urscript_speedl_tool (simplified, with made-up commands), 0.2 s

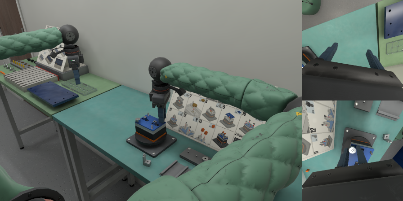R 19 515 840, 0 100 0, -28 0 -96, 24. L -378 424 1088, 0 100 0, -29 0 96, 88. Camera 1487, -2 46 89, 100 5 0

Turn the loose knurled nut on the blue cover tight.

right: speedl(in_tool([0.001, -0.002, -0.017, -0.01, 0.00, -2.01]), a=5)
right: rq_move(198)
left: speedl(in_tool([-0.001, 0.000, 0.000, 0.00, 0.00, 0.00]), a=5)
left: rq_move(51)
